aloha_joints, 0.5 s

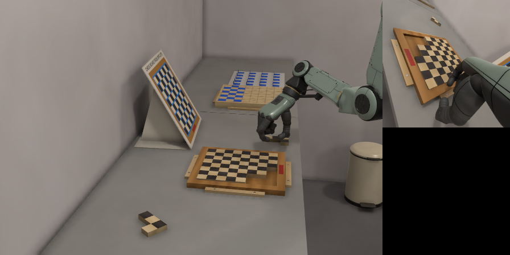R joints 27 4 94 40 -98 -86, 481 -54 54, 1 4 -100, 41 91 4, 19, tips 23 30 129, 23 83 131, 8 52 89, -14 49 80. Torso joints 826. Base. Camera -308 1290 660, 62 -71 -34, -76 -66 0
[0.466, 0.071, 1.641, 0.697, -1.713, -1.506, 0.16, 0.023, 0.030, 0.129, 0.023, 0.083, 0.131, 0.008, 0.052, 0.089, -0.014, 0.049, 0.080, 0.826, 0.000, 0.000, 0.000]

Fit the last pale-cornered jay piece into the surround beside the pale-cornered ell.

[0.663, 0.094, 1.583, 0.648, -1.479, -1.280, 0.17, 0.023, 0.029, 0.129, 0.023, 0.083, 0.131, 0.008, 0.053, 0.089, -0.014, 0.049, 0.080, 0.826, 0.000, 0.000, 0.000]
